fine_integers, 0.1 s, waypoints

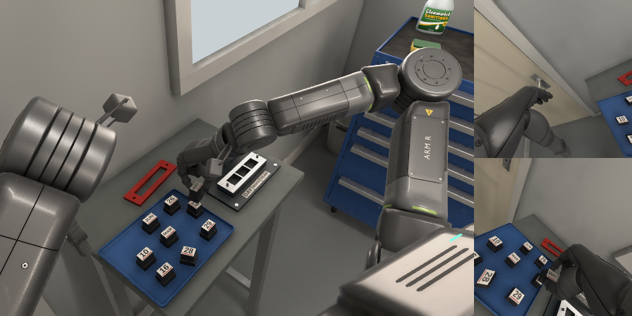R 452 -331 100, 0 2 -100, 100 -7 0, 7, tips 15 32 124, 15 62 125, 6 44 68, -10 40 60, -21 39 54. L 518 -47 268, 0 0 -100, -100 0 0, 96, tips 15 12 123, 21 -106 124, 4 -106 125, -13 -107 122, -28 -104 102. Camera 211 113 662, 24 -69 -68, -92 -38 6
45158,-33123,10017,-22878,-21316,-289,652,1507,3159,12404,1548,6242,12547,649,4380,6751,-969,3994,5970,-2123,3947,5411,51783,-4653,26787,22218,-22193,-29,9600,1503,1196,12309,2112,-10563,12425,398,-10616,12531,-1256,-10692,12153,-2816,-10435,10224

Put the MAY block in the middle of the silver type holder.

43335,-38759,10152,-23362,-20472,-589,0,1518,3880,12269,1626,5632,12403,649,4380,6451,-969,4094,5770,-2123,4047,5211,51743,-4922,26795,22234,-22201,-20,9600,1503,1196,12309,2111,-10563,12425,398,-10616,12531,-1256,-10692,12153,-2816,-10435,10224
